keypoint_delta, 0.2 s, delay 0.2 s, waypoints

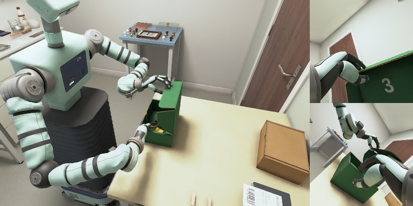R -34 598 516, 23 80 55, 31 -59 74, 29, tips 12 19 105, 18 60 105, 4 60 105. L 56 468 666, 85 37 -38, -48 85 -23, 25, tips 10 -22 105, 18 -55 106, 0 -63 106. Base. Camera 677, 1 63 77, 100 -1 0

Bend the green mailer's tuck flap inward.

R500502501500499501498505495t500500500i499501500m501494499 L506523496485528493515476507t502514500i500484499m504483496 B500500500
